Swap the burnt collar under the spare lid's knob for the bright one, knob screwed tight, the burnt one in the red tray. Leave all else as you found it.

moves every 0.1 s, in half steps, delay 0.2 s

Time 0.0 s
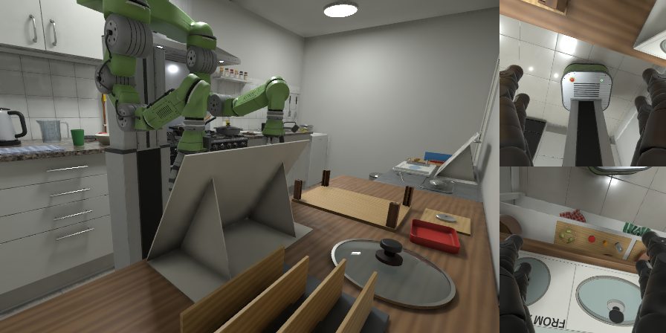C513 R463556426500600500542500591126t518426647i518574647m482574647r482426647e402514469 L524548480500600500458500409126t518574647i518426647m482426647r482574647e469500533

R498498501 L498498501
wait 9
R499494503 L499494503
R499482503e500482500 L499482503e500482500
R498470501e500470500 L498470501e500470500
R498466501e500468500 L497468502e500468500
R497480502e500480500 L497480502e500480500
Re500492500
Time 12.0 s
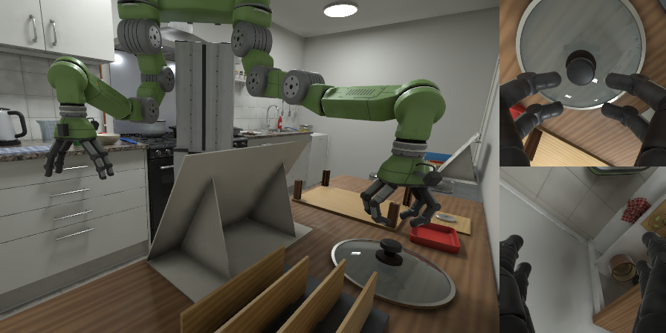C513 R386550417500600500600500498126t518426647i518574647m482574647r482426647e400508490 L583561377500600501400500503043t518529631i518471630m482471630r482529630e538486438

L499536503499512498500
L498530501
L498526501t500495500i500503500m500503500r500498500
L497520504t500490500i500508500m500508500r500492500
L499512503t500494500i500506500m500506500r500494500
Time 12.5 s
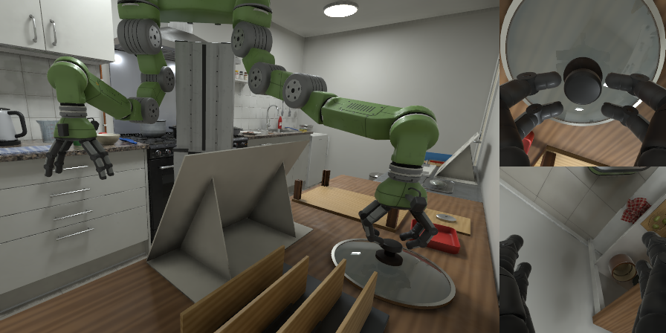C513 R386550417500600500600500498126t518426647i518574647m482574647r482426647e400508490 L583572377500600500402500520043t518529631i518471630m482471630r482529630e539488437

Lt500498498i500505498m500505498r500495498
Lt500495496i500510495m500510495r500490495
Lt500490494i500516491m500516491r500484491
Lt500493497i500510496m500509496r500490496
Lt500495498i500507497m500507497r500493497
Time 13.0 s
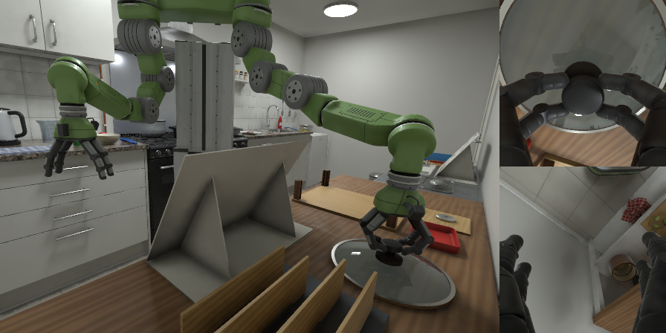C513 R386550417500600500600500498126t518426647i518574647m482574647r482426647e400508490 L583576377500600500402500519026t518521629i518479629m482480629r482521628e540489436

hold
hold
L497492504i500508497
hold
Lt500495498i500509496m500508496r500492496
Lt500493497i500511495m500510495r500490495
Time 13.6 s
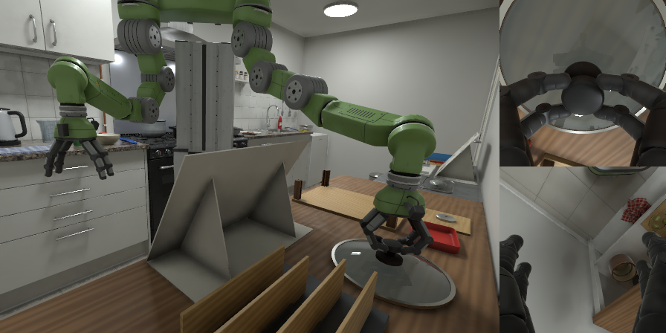C513 R386550417500600500600500498126t518426647i518574647m482574647r482426647e400508490 L583576377500600500402500519024t518520629i518481628m482481628r482519628e539489436

Lt500495498i500509496m500508496r500492496
L498498501500474500500t500493496i500512494m500511494r500489494
L498506501500426500500
L496508502500390500500m500511495r500489495
L497508504500376500500t500492497m500511495r500488495
L497506504500374500500i500512494m500512495
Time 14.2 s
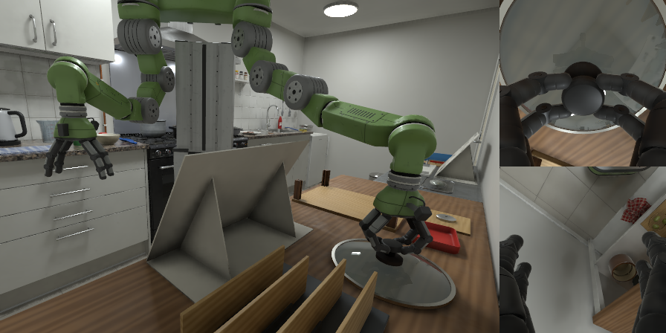C513 R386550417500600500600500498126t518426647i518574647m482574647r482426647e400508490 L584576377500600500400500497022t519520628i518481628m482482627r482519627e540490436

L497506504501374502500
L497506504501374502500
L497504504500374500500
L497504504500376500500
L497504504501376502500
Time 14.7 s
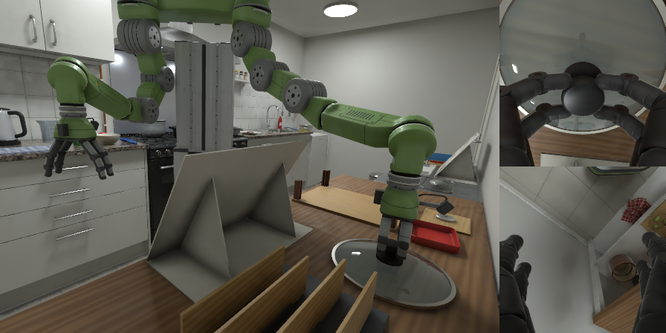C513 R385550417500600500600500498126t518426647i518574647m482574647r482426647e400508490 L584576377500600500459500409022t519519628i518481627m482482627r482519627e540492436

L497504504501374502500
L497504504500374500500
L497504504500374500500
L497502504501374502500
L497502504501374502500
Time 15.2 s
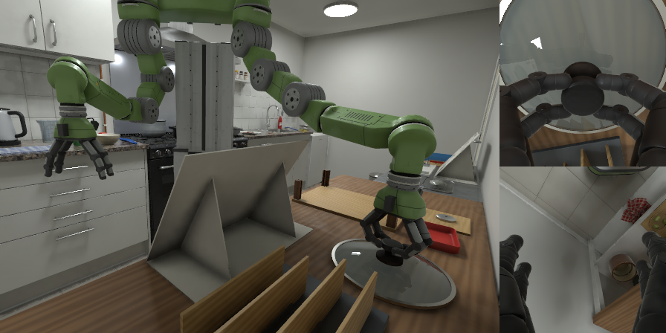C513 R385550417500600500600500498126t518426647i518574647m482574647r482426647e400508490 L583576377501600499564499423022t519519628i518481627m482482627r482518628e539495437

L497502504501374502500
L497502504500376500500
L497502504500376500500
L497500504500374500500
L497500504499374503500
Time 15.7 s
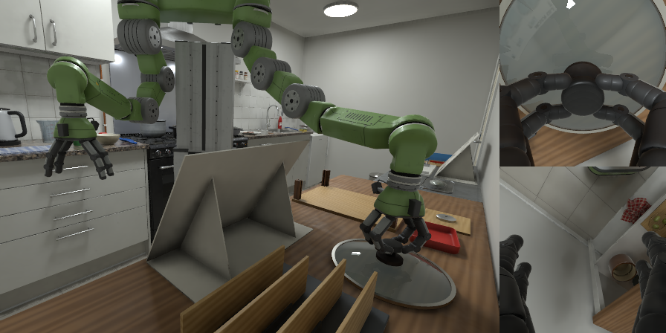C513 R386550417500600500600500498126t518426647i518574647m482574647r482426647e400508490 L584576377500600500597500524022t519519628i518481628m482482628r482519628e539496437

L497500504498376501500
L497500504500376500500
L496500505500376500500
L496498505498374501500
L497498504498374501500t500496498i500507497m500507497r500493497
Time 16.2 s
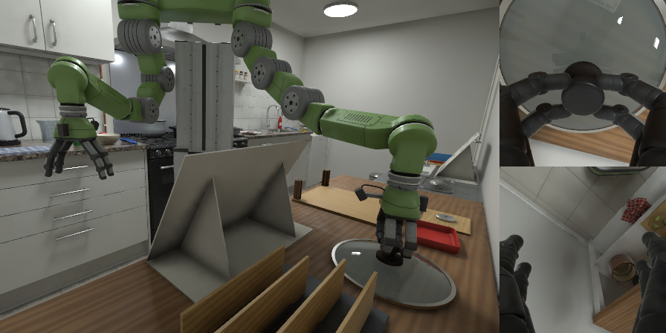C513 R386550417500600500600500498126t518426647i518574647m482574647r482426647e400508490 L584576377500600500521500598022t519519628i518481628m482482628r482519628e539496437

L497498504500376500500t500501500i500501500m500501500r500499500
L497498504500402500500i500499500m500499500r500501500
L497498504500448500500t500501500i500499500m500499500r500501500
Lt500502500i500499500m500499500r500502500
Lt500503500i500498500m500498500r500503500
